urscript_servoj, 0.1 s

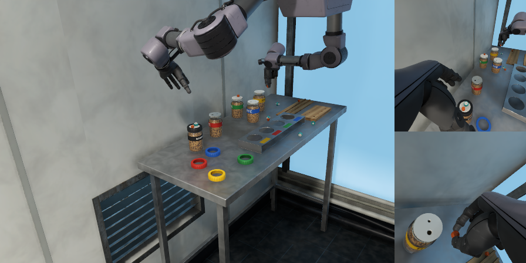R joints -10 3 97 -26 -64 55, 400 -361 149, -1 0 -100, 68 -73 -1, 1, tips 14 35 124, 21 57 125, 5 45 63, -12 43 55, -28 40 51. L joints -15 64 116 100 -61 -18, 351 331 321, -32 -38 -87, -77 64 0, 96, tips 15 12 123, 26 -105 124, 5 -106 125, -16 -106 122, -40 -102 103. Torso joints 742. Base. Camera -560 1260 687, 63 -67 -39, -75 -66 -7
servoj([-0.1739, 0.0555, 1.6928, -0.4581, -1.1128, 0.9607]) # right
rq_move(253) # right
set_thumb([0.014, 0.035, 0.124]) # right
set_index([0.021, 0.057, 0.125]) # right
set_middle([0.005, 0.045, 0.063]) # right
set_ring([-0.012, 0.043, 0.055]) # right
set_little([-0.028, 0.040, 0.051]) # right
servoj([-0.2568, 1.1212, 2.0203, 1.7490, -1.0602, -0.3181]) # left
rq_move(0) # left
set_thumb([0.015, 0.012, 0.123]) # left
set_index([0.026, -0.105, 0.124]) # left
set_middle([0.005, -0.106, 0.125]) # left
set_ring([-0.016, -0.106, 0.122]) # left
set_little([-0.040, -0.102, 0.103]) # left
set_torso([0.742])
set_base([0.000, 0.000, 0.0000])

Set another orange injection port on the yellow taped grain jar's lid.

servoj([-0.1372, -0.0044, 1.6741, -0.4655, -1.0782, 0.8438]) # right
rq_move(255) # right
set_thumb([0.017, 0.045, 0.121]) # right
set_index([0.020, 0.046, 0.121]) # right
set_ring([-0.012, 0.042, 0.056]) # right
set_little([-0.027, 0.040, 0.051]) # right
servoj([-0.2567, 1.1213, 2.0201, 1.7499, -1.0596, -0.3184]) # left
